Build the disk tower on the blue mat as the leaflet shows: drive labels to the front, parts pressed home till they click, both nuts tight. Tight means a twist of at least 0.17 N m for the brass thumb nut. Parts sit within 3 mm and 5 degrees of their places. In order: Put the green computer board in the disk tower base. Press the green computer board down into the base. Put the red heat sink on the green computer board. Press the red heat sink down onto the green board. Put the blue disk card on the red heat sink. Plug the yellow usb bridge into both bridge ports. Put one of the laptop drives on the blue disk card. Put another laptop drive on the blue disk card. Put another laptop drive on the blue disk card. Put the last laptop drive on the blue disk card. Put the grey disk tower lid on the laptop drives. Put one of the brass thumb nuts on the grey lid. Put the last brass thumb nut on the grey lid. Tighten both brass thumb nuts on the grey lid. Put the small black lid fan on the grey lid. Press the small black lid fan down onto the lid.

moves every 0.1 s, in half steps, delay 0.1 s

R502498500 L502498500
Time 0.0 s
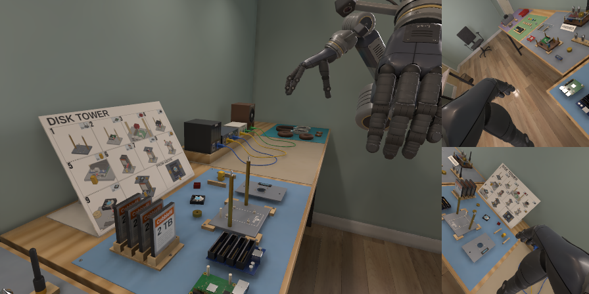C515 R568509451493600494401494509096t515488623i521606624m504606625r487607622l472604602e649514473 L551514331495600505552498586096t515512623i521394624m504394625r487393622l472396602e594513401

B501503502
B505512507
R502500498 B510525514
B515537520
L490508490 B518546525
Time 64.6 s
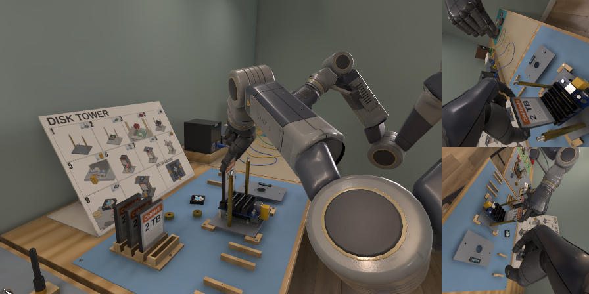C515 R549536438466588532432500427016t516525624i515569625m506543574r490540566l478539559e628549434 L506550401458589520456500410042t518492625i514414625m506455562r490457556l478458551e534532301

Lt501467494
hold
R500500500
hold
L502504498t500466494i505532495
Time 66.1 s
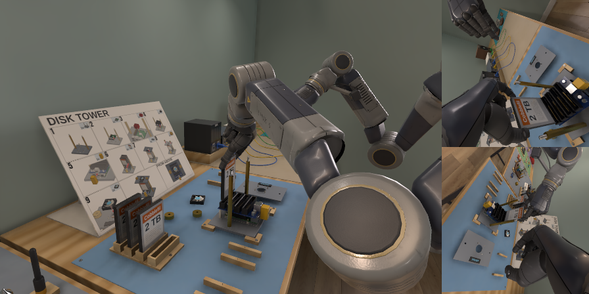C515 R549536438466588532432500427016t516525624i515569625m506543574r490540566l478539559e628549434 L506548401458589520456499410042t515492624i515414625m506455562r490457556l478458551e534532301

L502508498
L502510498
L502510498
hold
hold
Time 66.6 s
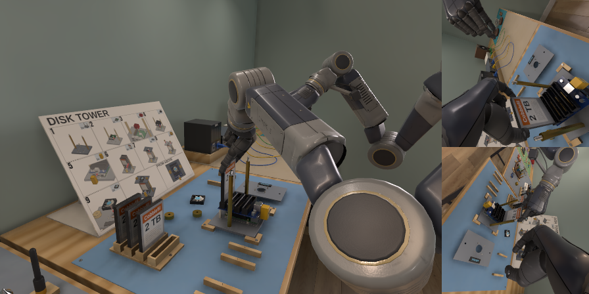C515 R549536438466588532432500427016t516525624i515569625m506543574r490540566l478539559e628549434 L506551401458589520456500410042t515492624i515414625m506455562r490457556l478458551e535533301

hold
L502510498t502461492i504538492
L501522496t502460491i504539491
L501526496i503540491
L501522496
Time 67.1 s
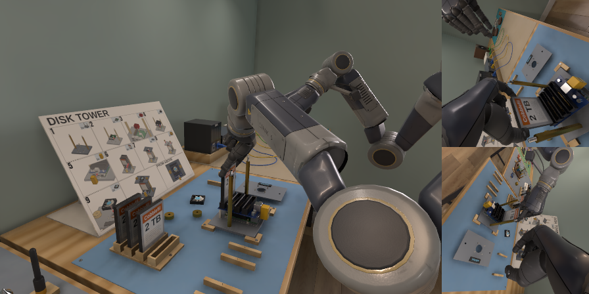C515 R549536438466588532432500427016t516525624i515569625m506543574r490540566l478539559e628549434 L506553401458588520456500410042t515492624i516414625m506455562r490457556l478458551e536534300

L501520496
Lt505460491
hold
hold
L499508496t504469495i503531496
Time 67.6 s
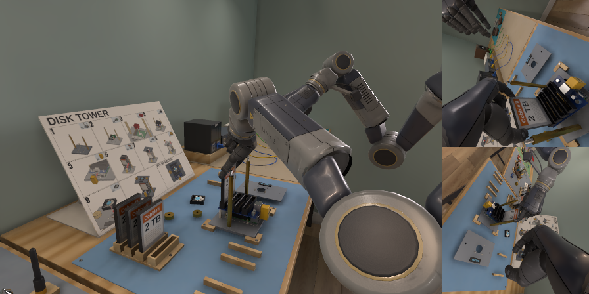C515 R549536437466588532431500427016t516525624i515569625m506543574r490540566l478539559e628549434 L507554401457588521456500410042t513492624i514414625m506455562r490457556l478458551e537536300

L500502498500500500500t501489500i501511500
L500502498t500501500i500499500
L499498496
L499482496t500502500i500498500
L494464491t500503500i500498500e482478499
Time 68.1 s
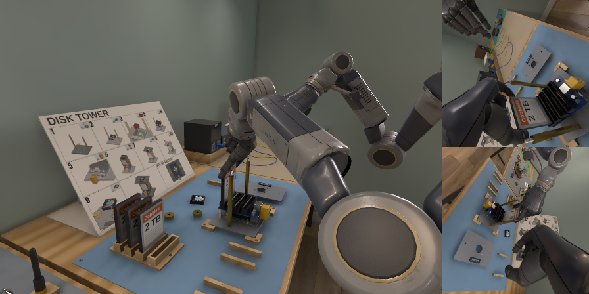C515 R549536438466588532432500427016t516525624i515569625m506543574r490540566l478539559e627549434 L507554400458588521456500410045t513494624i514410625m506455562r490457556l478458551e537536300

L475456474t500509500i500493500m500501503r500501502l500501501
L453464454t502508500i501492500m500501507r500504503l500500503
L441484441i501496500m500501509r500501505l500501504
L434502437t502501500i501501500r500501504l501503504
L430514435m500500505r499499505l501502505
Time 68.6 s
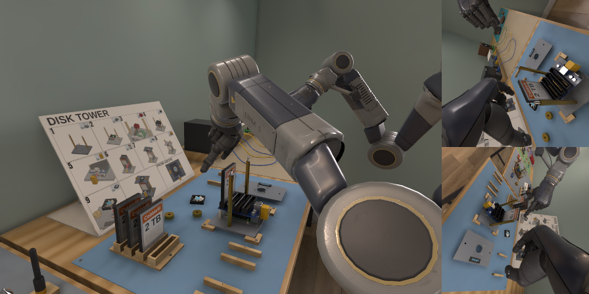C515 R549536438466588532432500427016t516525624i515569625m506543574r490540566l478539559e627549434 L496546390457588521456500410057t514502624i515403625m506457570r490459560l478459554e533531295

L432518435r500501505
L432520437
L432520437r500500502l500500502e495486481
L434520439498498500500r500500501e491482483
L439518444
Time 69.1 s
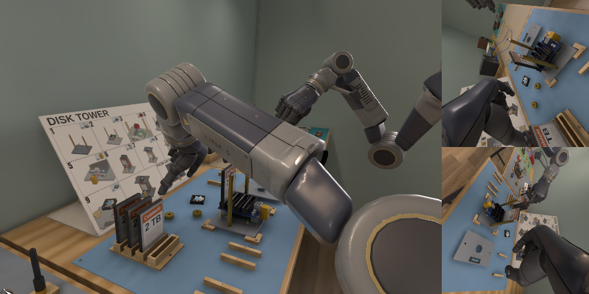C515 R549536437466588532432500427016t516525624i515569625m506543574r490540566l478539559e627549434 L476552373458588521456500410056t515502624i515405625m506457574r490460565l478461559e534530289

L454516457
L468510471500500498500
L483504485
hold
hold
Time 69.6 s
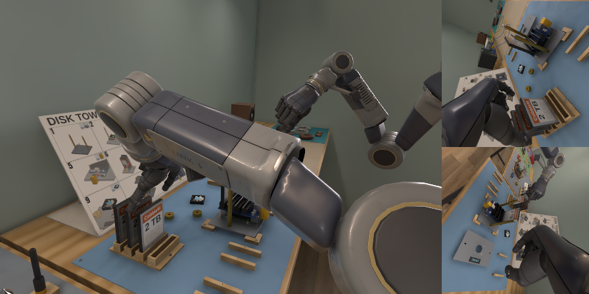C515 R549536437466588532432500427016t516525624i515569625m506543574r490540566l478539559e628549434 L466555364459589520457501410056t515502624i515405625m506456574r490460566l478461560e532527287

hold
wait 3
L504498501
hold
hold
hold
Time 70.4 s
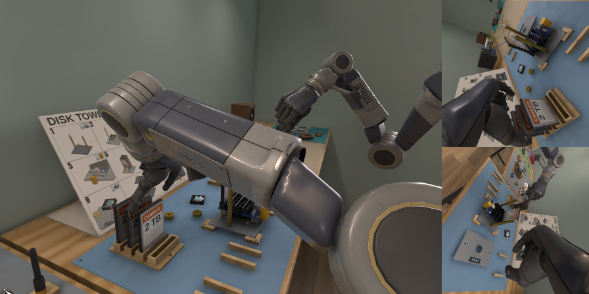C515 R549536437466588532432500427016t516525624i515569625m506543574r490540566l478539559e628549434 L467555365458589520457500410056t515502624i515405625m506456574r490460566l478461560e532527287

L502514500500500502500
L500530500
L502534500
L502528500
L502516500
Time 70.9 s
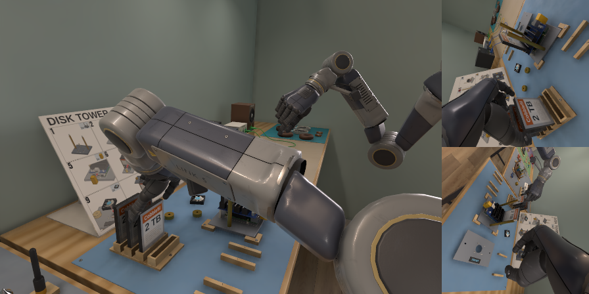C515 R549536437466588532432500427016t516525624i515569625m506543574r490540566l478539559e628549434 L466561365458588520457500410056t515502624i515405625m506456574r490460566l478461560e533530288

hold
hold
Lt500491500i500509500
Lt500488500i500513500
Lt500488500i500513500
Lt500496500i500504500
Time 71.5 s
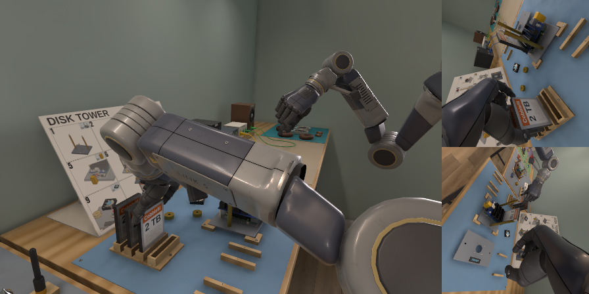C515 R549536437466588532432500427016t516525624i515569625m506543574r490540566l478539559e628549434 L466562365458588520457500410044t515494624i515413625m506456574r490460566l478461560e534530288

Lt501485500i501516500m500500498r500500498l501500498
Lt501472497i502528497m500500497r500500497
Lt502468496i503532495m500500497r500500497l501499497
Lt502466495i503533494m500500497r500500497
Lm500500497r500500497l501500498
Lm500500497r500500497l500500498
Lm500500497r500500497l500500498
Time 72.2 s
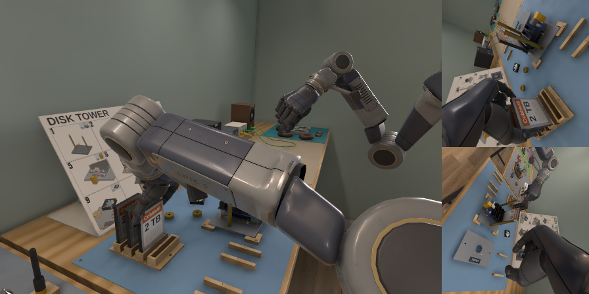C515 R549536437466588532432500427016t516525624i515569625m506543574r490540566l478539559e628549434 L466562365458588520457500410042t515493625i515415625m506456569r490460561l479460556e534530288

L502488500
L504472499m500500497r500499497l500499498
L514462500
L535464502
L560470506m500499498r499499499l500499498e513512479
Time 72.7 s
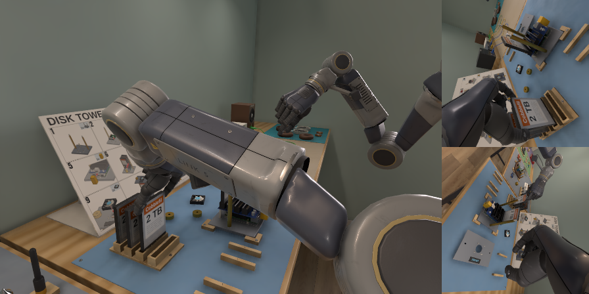C515 R549536437466588532432500427016t516525624i515569625m506543574r490540566l478539559e628549434 L468557365458588520457500410042t515493625i515415625m506456565r490459557l479459553e533530287

L581474510e522522476
L594476512e527528481
L598478513r500498499e528528485
L598478513
L596478515
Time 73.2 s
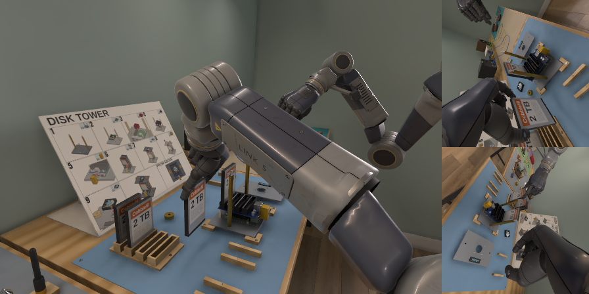C515 R549536437466588532432500427016t516525624i515569625m506543574r490540566l478539559e627549434 L491550368457588520457500410043t515493625i515415625m506455563r490457556l478458551e540536281

L592480524
L584482540
L572488560
L554494578
L532500586
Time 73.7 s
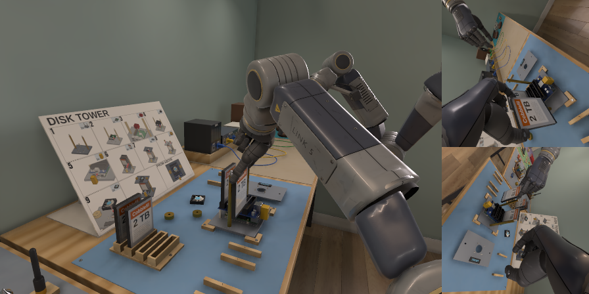C515 R549536437466588532432500427016t516525624i515569625m506543574r490540566l478539559e627549434 L513546379458588520457500410043t515493625i515415625m506455563r490457556l478458551e543540285

L505506586
L486508572e472472548
L478506549
L480504524
L489502508
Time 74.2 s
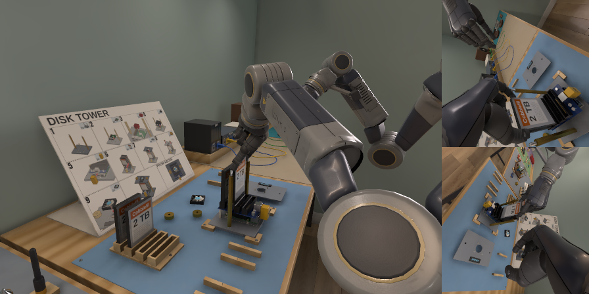C515 R549536438466588532432500427016t516525624i515569625m506543574r490540566l478539559e628549434 L512548398458589520457500410043t515493625i515415625m506455563r490457556l478458551e536535298

hold
hold
hold
hold
hold
L501498496
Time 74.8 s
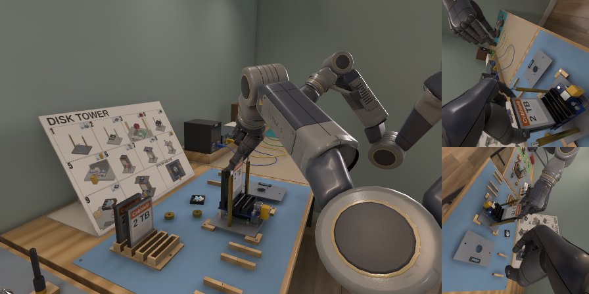C515 R549536438466588532432500427016t516525624i515569625m506543574r490540566l478539559e628549434 L511548399458588520457500410043t515493625i515415625m506455563r490457556l478458551e536534299

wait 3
Lt501466494
hold
L502502500
L502508500
L502510498
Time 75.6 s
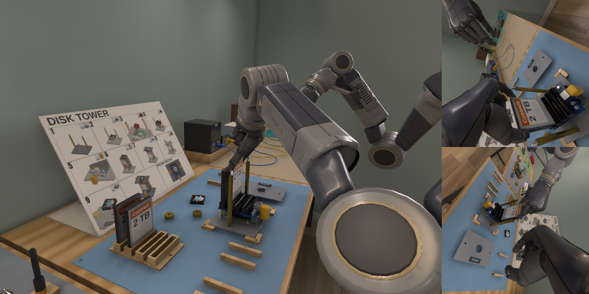C515 R549536438466588532432500427016t516525624i515569625m506543574r490540566l478539559e628549434 L511549399458588520457500410043t515493624i515414625m506455563r490457556l478458551e536534299

L502510498
hold
hold
hold
hold
L502510498t502463493i504537492
